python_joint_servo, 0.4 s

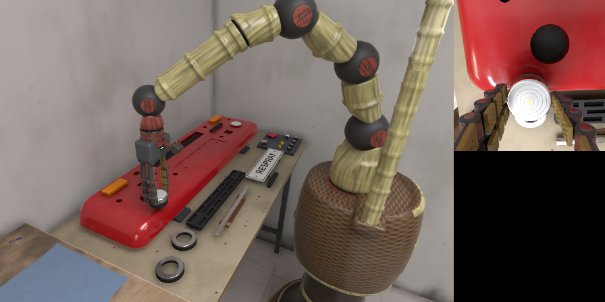R joints -36 23 26 76 1 55 35, 551 387 956, -2 0 -100, 1 -100 0, 54. Torso joints 192. Base. Camera 69 958 1471, 37 -81 -46, -90 -43 3
arm.servo_j([-0.632, 0.405, 0.452, 1.334, 0.016, 0.954, 0.618])
arm.gripper.move(0.054)
torso.move(0.192)
base.move(0.000, 0.000, 0.000)

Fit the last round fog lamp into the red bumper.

arm.servo_j([-0.546, 0.495, 0.421, 1.239, 0.007, 0.985, 0.538])
arm.gripper.move(0.045)
